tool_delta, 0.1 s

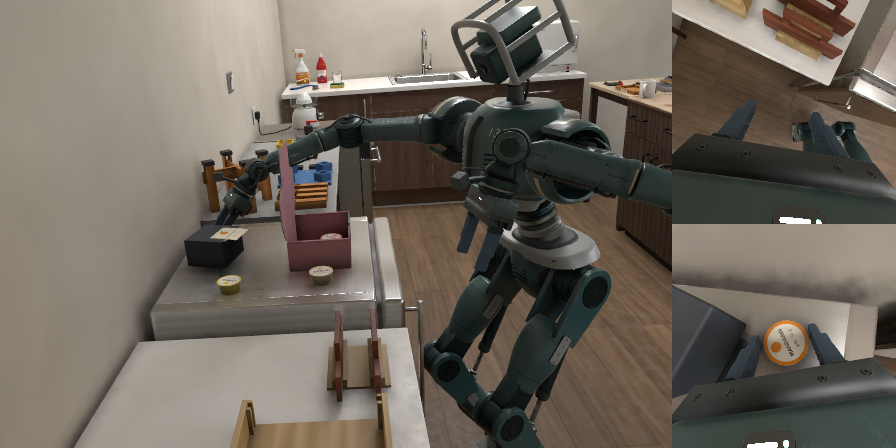R -386 591 1594, -60 77 -24, -36 2 93, 65. L 219 448 984, -33 94 -6, -18 0 98, 75. Base. Camera 671, -3 35 94, 100 7 0

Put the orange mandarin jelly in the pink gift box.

R499501503500501500497 L500500500 B500500500
